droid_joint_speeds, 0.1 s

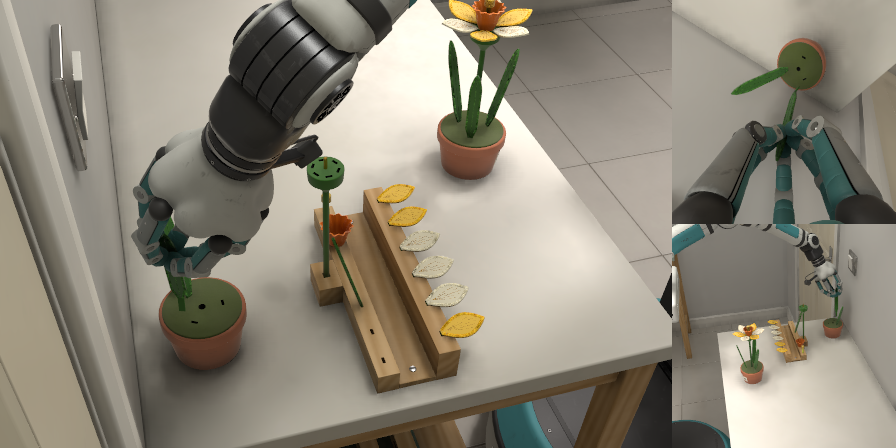R joints -17 62 62 -36 41 -20, 826 133 189, 42 -27 -87, 49 87 -3, 1, tips 0 -8 146, 14 -3 145, 6 5 146, -6 7 147, -13 -4 146. Torso joints 807. Base. Camera 822 677 704, -20 -71 -68, -96 27 0

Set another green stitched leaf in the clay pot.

[-0.01, 0.15, -0.25, 0.13, 0.23, 0.00, 1.00, 0.000, 0.000, 0.000, 0.000, 0.000, 0.000, 0.000, 0.000, 0.000, 0.000, 0.000, 0.000, 0.000, 0.000, 0.000, 0.000, 0.000, 0.000, 0.00]
